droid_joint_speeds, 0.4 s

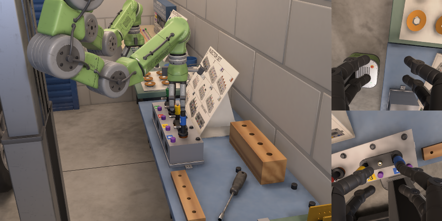R joints -37 -26 70 67 121 146 -96, 374 25 197, 0 -1 -100, -26 -97 1, 41, tips 18 -28 147, 18 29 147, -18 29 146, -18 -29 146. L joints 60 -15 62 66 120 148 -115, 281 543 198, 0 0 -100, 100 9 0, 55, tips 18 36 147, 18 -36 146, -18 -36 147, -18 37 146. Torso joints 831. Base. Camera 131 -1096 682, 16 90 -41, 98 -18 -2

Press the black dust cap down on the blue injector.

[0.00, 0.05, -0.11, 0.02, 0.07, -0.08, 0.07, 0.67, 0.000, 0.000, 0.000, 0.000, 0.000, 0.000, 0.000, 0.000, 0.000, 0.000, 0.000, 0.000, 0.00, 0.02, -0.01, -0.01, 0.00, 0.00, 0.01, 0.56, 0.000, 0.000, 0.000, 0.000, 0.000, 0.000, 0.000, 0.000, 0.000, 0.000, 0.000, 0.000, 0.000, 0.000, 0.000, 0.000]
